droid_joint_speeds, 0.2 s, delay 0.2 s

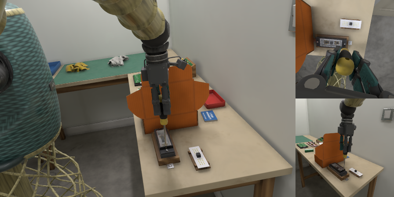R joints 132 46 47 130 -74 -65 -97, 558 -175 219, 0 1 -100, -24 -97 -1, 31. Torso joints 658. Camera 456 -809 549, 9 90 -42, 98 -15 -12

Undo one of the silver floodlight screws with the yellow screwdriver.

[0.14, -0.09, -0.18, 0.01, 0.08, 0.15, 1.90, 0.81, 0.001]
